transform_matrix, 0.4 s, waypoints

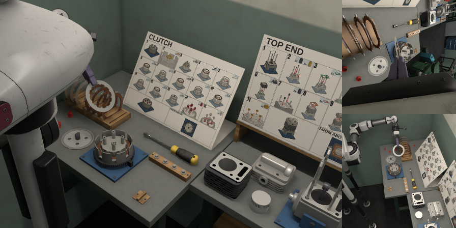R 642 135 998, -13 -65 -75, -14 -73 67, 1. Base. Camera -182 -522 1643, 74 33 -59, 45 -89 6
matrix: 0.981 -0.145 -0.130 0.642 -0.195 -0.731 -0.653 0.135 -0.001 0.666 -0.746 0.998; gripper: 0.001
base: 0.000 0.000 0.000

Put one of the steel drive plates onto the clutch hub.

matrix: 0.981 -0.066 -0.183 0.580 -0.195 -0.334 -0.922 0.071 0.000 0.940 -0.341 0.946; gripper: 0.000
